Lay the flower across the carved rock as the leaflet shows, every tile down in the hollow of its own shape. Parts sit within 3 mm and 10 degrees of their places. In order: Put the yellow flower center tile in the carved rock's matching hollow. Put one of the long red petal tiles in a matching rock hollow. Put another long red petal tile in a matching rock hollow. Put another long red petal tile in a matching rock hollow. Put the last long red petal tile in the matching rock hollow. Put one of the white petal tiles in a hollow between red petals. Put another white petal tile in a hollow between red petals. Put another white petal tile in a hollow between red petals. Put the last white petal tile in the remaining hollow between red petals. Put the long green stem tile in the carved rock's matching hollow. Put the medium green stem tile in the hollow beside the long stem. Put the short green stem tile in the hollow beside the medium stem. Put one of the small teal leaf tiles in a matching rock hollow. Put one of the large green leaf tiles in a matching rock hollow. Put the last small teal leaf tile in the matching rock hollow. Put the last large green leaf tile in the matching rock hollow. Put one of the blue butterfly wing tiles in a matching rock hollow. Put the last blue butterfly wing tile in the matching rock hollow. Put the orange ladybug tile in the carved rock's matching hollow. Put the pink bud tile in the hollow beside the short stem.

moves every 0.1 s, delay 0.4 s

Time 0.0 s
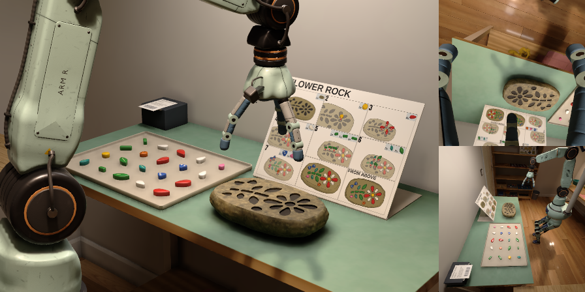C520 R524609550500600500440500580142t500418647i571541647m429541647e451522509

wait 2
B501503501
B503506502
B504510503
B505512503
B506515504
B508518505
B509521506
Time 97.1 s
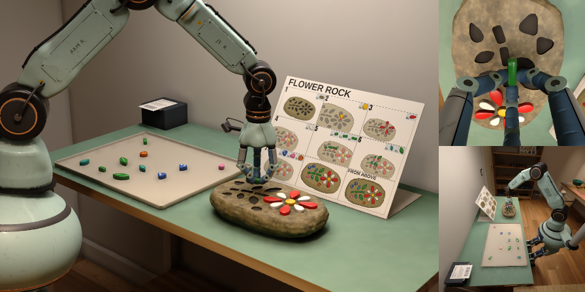C520 R527665634500600500589500545013t500486647i513507647m488508647e458549627

R500500500500500499500
hold
hold
R500503500
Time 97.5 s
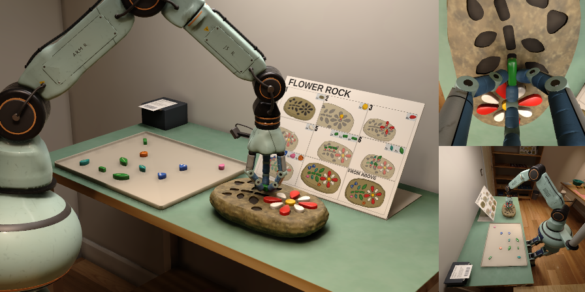C520 R529666631499600500590501544013t500486647i513507647m488508647e460551626

R500505500500501500500
R500507500
R500507500
R500506500
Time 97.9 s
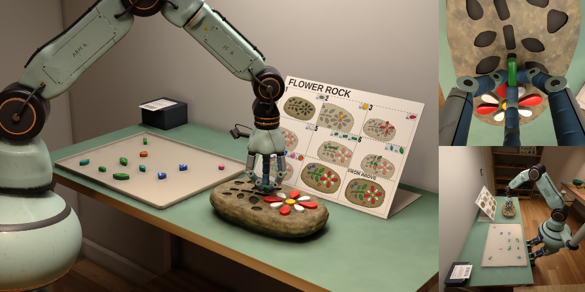C520 R529666631500600500590500543013t500486647i513507647m488508647e460551626

R499505500t500504498i496496498m503498499
hold
hold
hold
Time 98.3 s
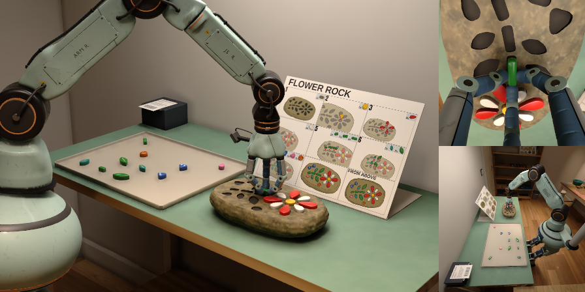C520 R529669631500600500590500543013t500486647i513507647m488508647e461552626

Rt500502499i498498499m502499499
Rt500500501i499500500m500500499
R500499500t500498500i502501500m498501500
Rt500496500i504502500m496502500
Rt500494499i505502499m495503500
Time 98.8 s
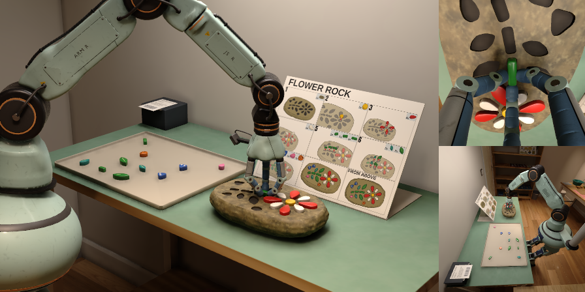C520 R529670631500600500590500543013t500487647i513507647m487508647e462552626

Ri503502500m497501500
Rt500498500i501501500
hold
R500497500
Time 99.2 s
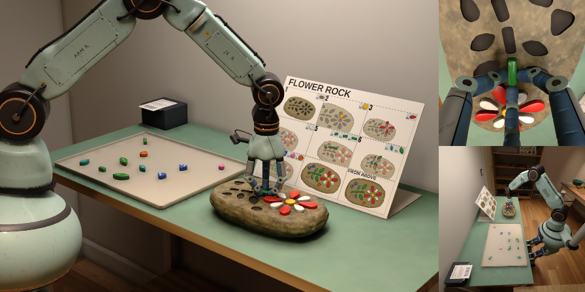C520 R529670631500600500590500543018t500483647i515509647m485509647e461552626

R499491501
R494487509
R487487521500499500500
R480490531500498500500
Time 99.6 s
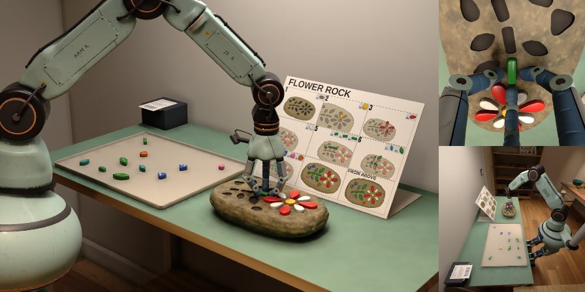C520 R529669631500600500590500543024t500480647i517510647m483510647e461552626

R474495540
R471498544500498501500
R470499545500497501500
R470500545501497500500
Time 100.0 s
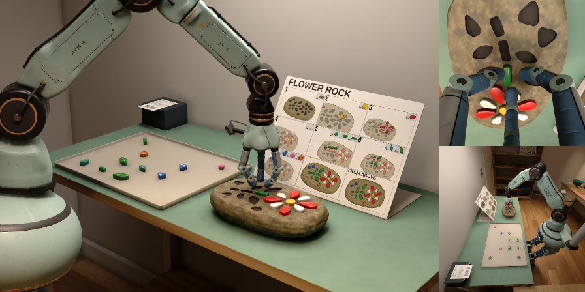C520 R524664639500600500590500544024t500480647i517510647m483510647e456547630

R469500545501498500500
R470500544500498500500
R470500545500498501500
R471500544501498501500
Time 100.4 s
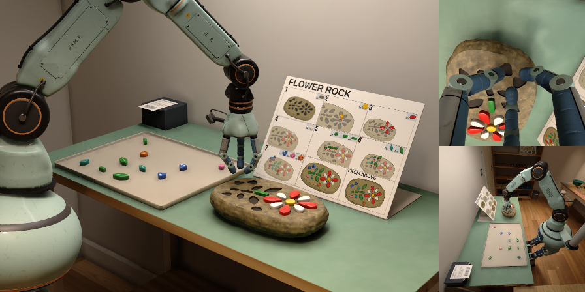C520 R511664658500600500588500547024t500480647i517510647m483510647e448543638

R470500546501497500500
R470500546500497500500
R470500545500498501500
R471500544501498501500
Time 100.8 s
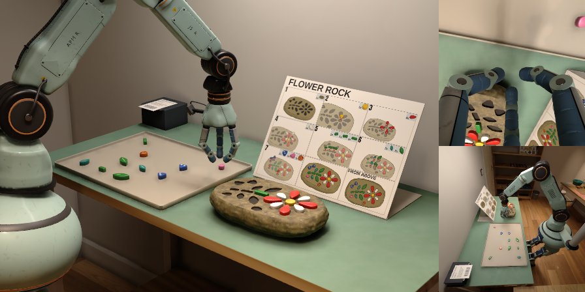C520 R498664677500600500587500550024t500480647i517510647m483510647e442542645

R471500544501497500500
R470500545501497500500
R470501544
R470502544500498501500
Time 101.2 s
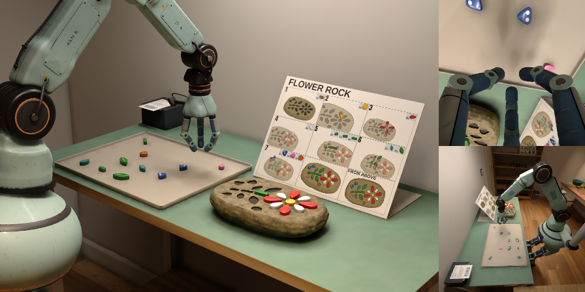C520 R484664697500600499585500553024t500480647i517510647m483510647e437543654

R470502545500497501500
R471503545501497500500
R470504546501498500500
R471505544501498500500
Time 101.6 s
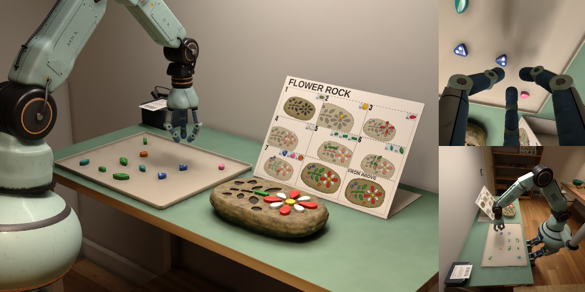C520 R471664716500600499583500556024t500480647i517510647m483510647e432546662

R470507545501497500500
R471508543
R471511544500498501500
R473513540500497501500
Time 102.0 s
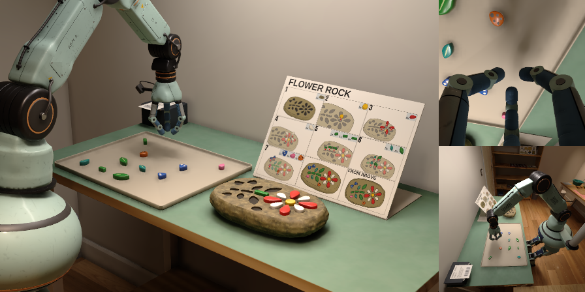C520 R458665736500600500581500559024t500480647i517510647m483510647e427552673

R477516535501497500500
R482516527
R489516517501499500500
R495512508
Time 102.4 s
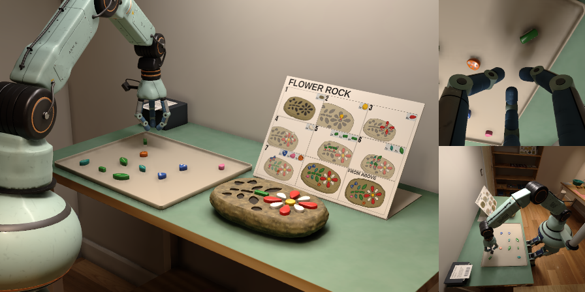C520 R447669753500600499579501561024t500480647i517510647m483510647e423560681

R498505503
R500501501
hold
hold
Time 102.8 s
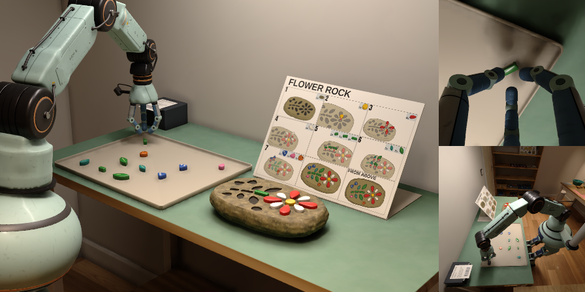C520 R440676763500600499577500563024t500480647i517510647m483510647e420571690

hold
R500505500500499500500
R500511500
R500513500500499500500
R500512500
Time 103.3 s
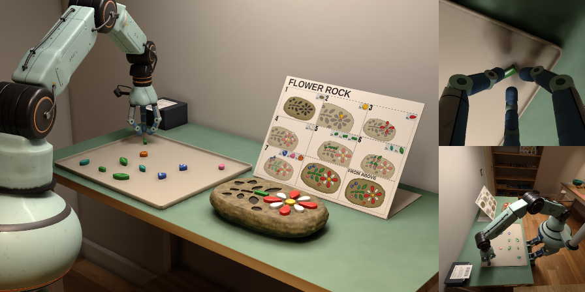C520 R440677763500600500577500563024t500480647i517510647m483510647e420571690

R500510499
R500506500
hold
hold
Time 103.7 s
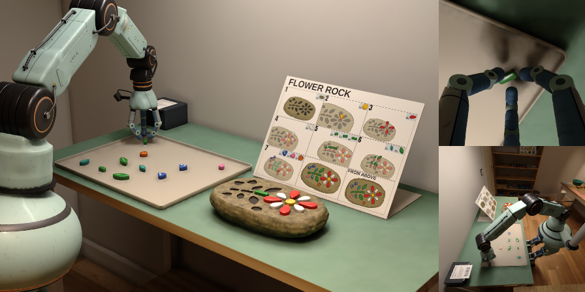C520 R440681763500600500577500564024t500480647i517510647m483510647e420573691

hold
Rt500506500i495497500m505498500
hold
Rt500506500i495497500m505497500
Rt500506500i495497500m505497500
Rt500501499i495497499m501499499
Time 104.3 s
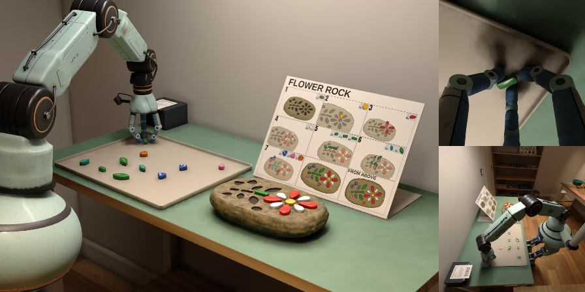C520 R440683763500600500576500564023t500481647i517510647m483510647e420575692

Rt500504497i495497497m505497497
R500497499
R500490499t500505498
R504482494500499500500t500504499
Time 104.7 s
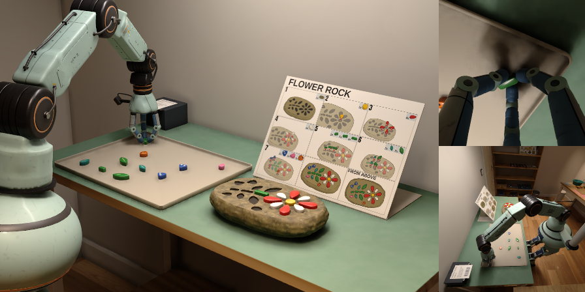C520 R440683763500600500576500564013t500487648i512507648m487508648e420575691

R509477486500496500500m505496498
R515476475500494500500
R521477464500492500500
R525480458499491500500
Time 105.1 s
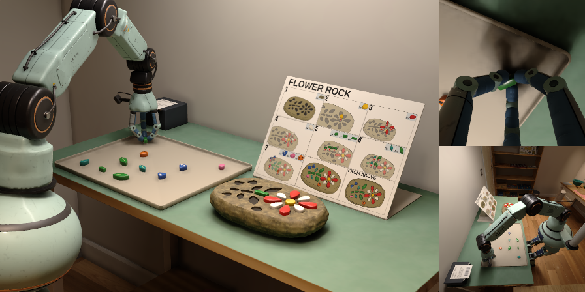C520 R440681763500600500576500564011t500487646i511506646m487508647e420574691

R527484456499490500500
R528488455499490500500
R527490455499490500500
R527492455499490500500
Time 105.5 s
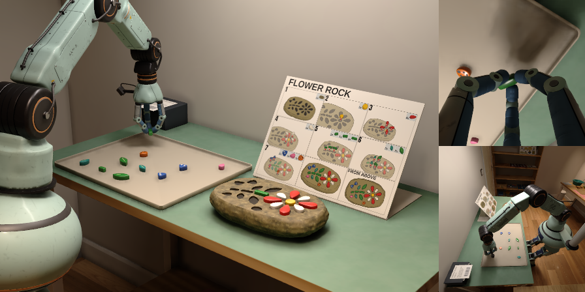C520 R446671753500600501571499571011t500487647i511506646m487508647e423561683

R528494454499491500500i497499499m504496497
R528496455500491500500
R528498453499490500500
R528499454499490500500
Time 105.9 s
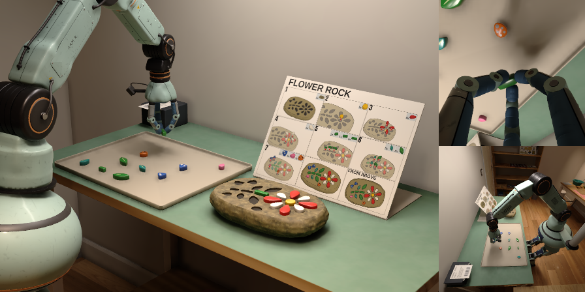C520 R458665733500600500559499581011t500487647i511506646m487508647e427550671

R528499455499490500500
R528499454499490500500
R527500454499490500500
R527500454500490500500
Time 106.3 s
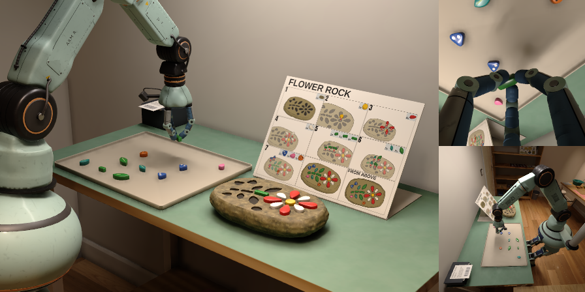C520 R472663711500600500545500589011t500487647i511507647m487508647e432543658

R528500455500491500500
R528500455499491499500
R528500455499490499500
R527500455499490500500
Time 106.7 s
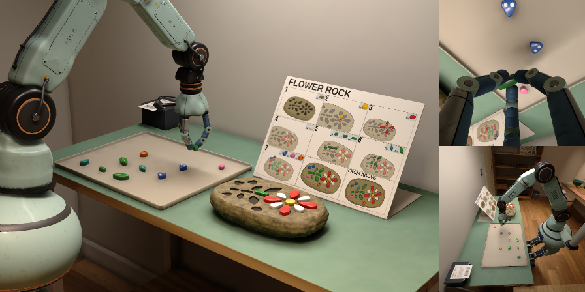C520 R483663693500600500532500595011t500487647i511507647m487508647e435541651

R528500454499490500500
R528500453500490499500
R528500454500490499500
R527501456499491500500
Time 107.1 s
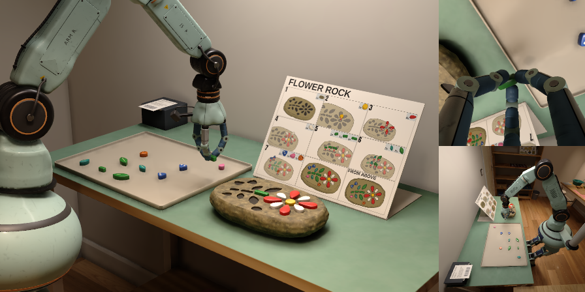C520 R495663673500600501518500598011t500487647i511507647m487508647e440540643

R523503462499492500500
R519505468499493500500
R513507478499495499500
R507506488500497499500
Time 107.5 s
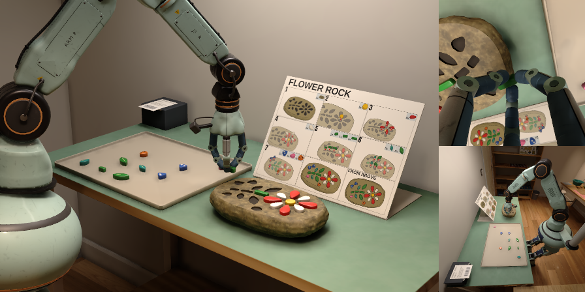C520 R509663650500600501502499600011t500487647i511507647m487508647e448542634

R503503496
hold
R500499501499500500500i498499499
hold
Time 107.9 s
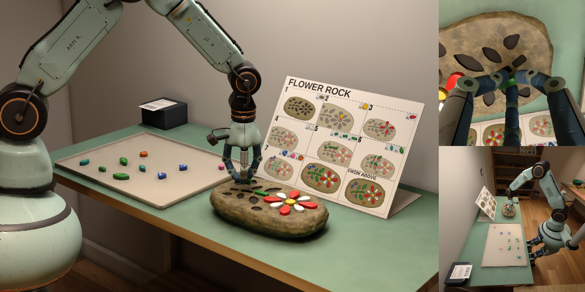C520 R516666638500600500492500600011t500487647i511507647m487508647e453544629

R500500500
R500502500500499500500
R499504500500497500500
R499506500500497500500
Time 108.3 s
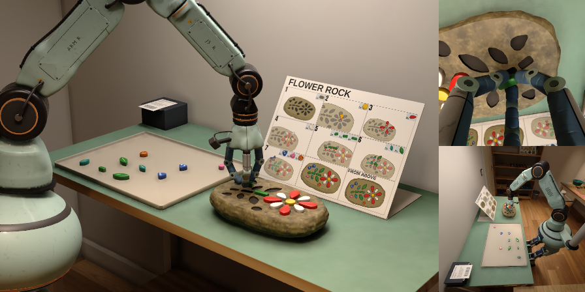C520 R516666638500600500492500600011t500487647i511507647m487508647e453544630

R499507500
R500507500
R500505500
R500503500
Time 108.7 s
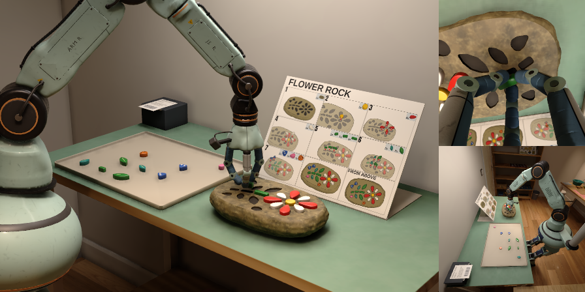C520 R516667638500600500489500599011t500487647i511507647m487508647e454545630

hold
hold
hold
Rt500502499i499499500m502498499
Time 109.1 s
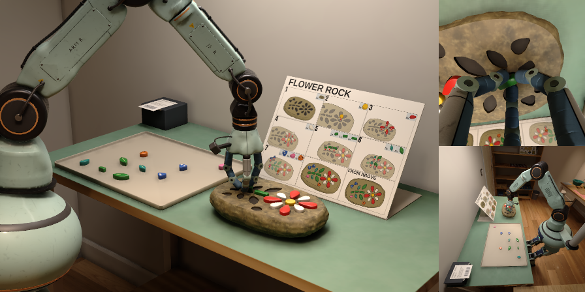C520 R516670638500600500488500599011t500487647i511507647m487508647e455546630

Rt500501500i499500500m501500500
Rt500498500i502501500m498501500
Rt500496500i504502500m496502500
Rt500493499i506503499m495503499
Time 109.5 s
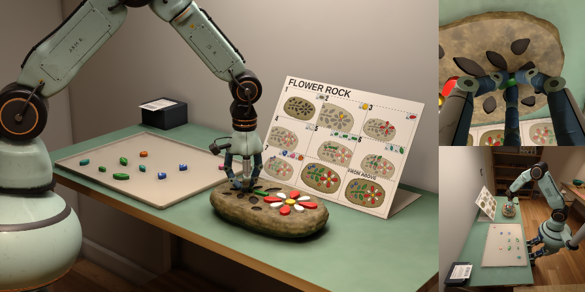C520 R516670638500600500488500599011t500487647i511507647m487508647e455546630

Ri504502500m496502500
Rt500497500m499500500
hold
R499496500
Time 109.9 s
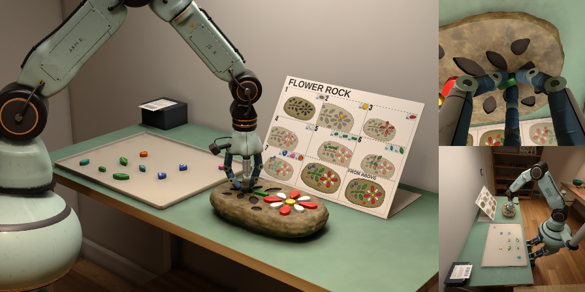C520 R516670638500600500488500599017t500484647i514508647m485509647e455546630

R498490501
R492487505
R481488513500501500500
R470491520
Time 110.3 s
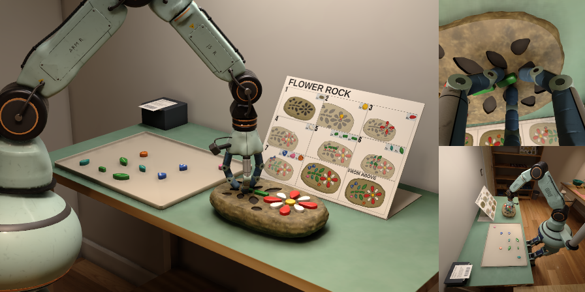C520 R516669638500600500488500599024t500480647i517510647m483510647e454546630

R461494526500502500500
R456497528500503500500
R457499528500503500500
R456500529501503501500
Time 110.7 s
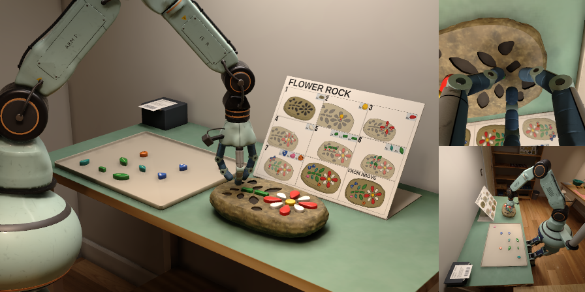C520 R510665642500600500489500599023t500480647i517510647m483510647e450542631

R457500528501503501500
R457500528500502501500
R456500528500502501500
R456501529500503501500
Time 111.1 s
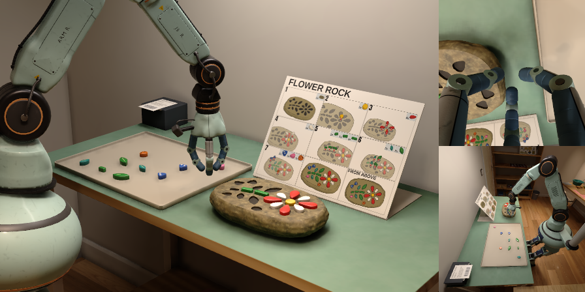C520 R492663654501600499493501600023t500480647i517510647m483510647e439535635

R457501529501503501500
R457501528501503501500
R456501529
R456503529500502501500
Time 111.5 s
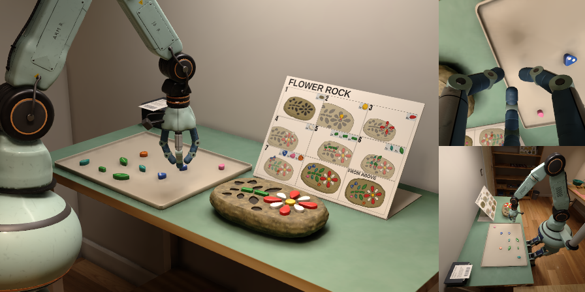C520 R470664668501600499498501600023t500480647i517510647m483510647e427531639

R457505528500503501500
R457506528501503500500
R456507529501503500500
R457508529500503501500
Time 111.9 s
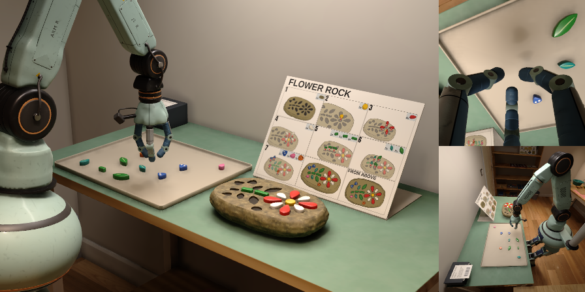C520 R451664680500600499502501600023t500480647i517510647m483510647e420529643

R459511528
R461514526501502501500
R465516524501503501500
R474516518
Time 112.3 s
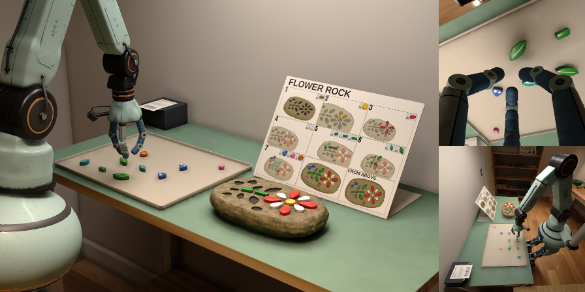C520 R432667692501600499506501600023t500480647i517510647m483510647e414531650

R485516511501501501500
R493512505
R498505502
hold
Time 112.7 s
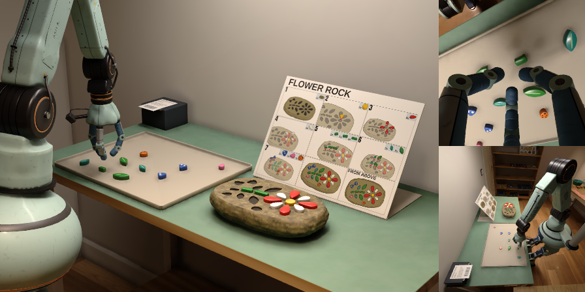C520 R417674702501600499509501600023t500480647i517510647m483510647e411535660

R500500500
hold
R500503500
R500508500500499500500
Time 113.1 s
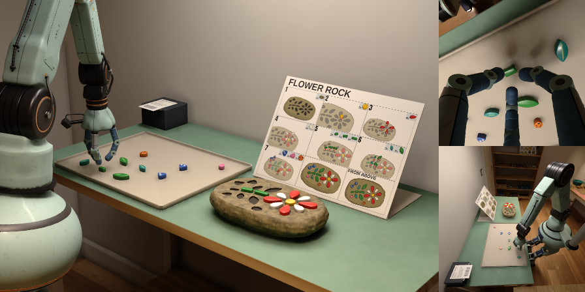C520 R415677703500600500510500600023t500480647i517510647m483510647e411537663

R500512500
R500513500500499500500
R500511500
R500507500
R500504500
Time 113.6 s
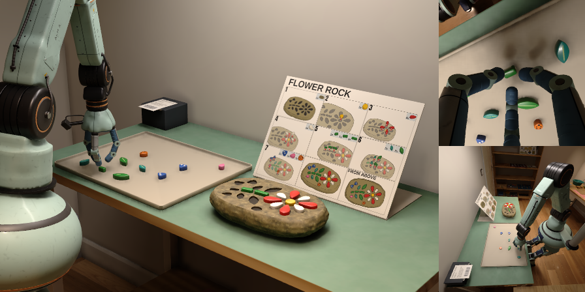C520 R415679703500600500509500600023t500480647i517510647m483510647e411539665

hold
hold
hold
Rt500506500i496497500m504498500
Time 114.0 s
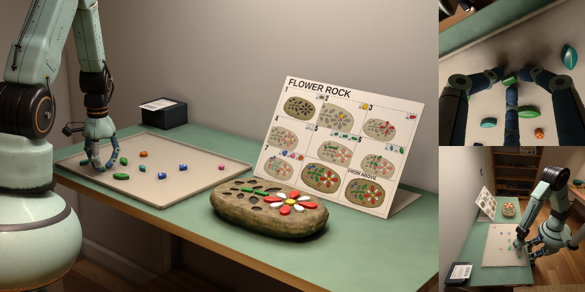C520 R415683703500600500509500600023t500480647i517510647m483510647e412541667

hold
Rt500506500i495497500m504497500
Rt500506500i495497500m504497500
Rt500502500i495498500m502499500
Rt500503498i496498498m504498498
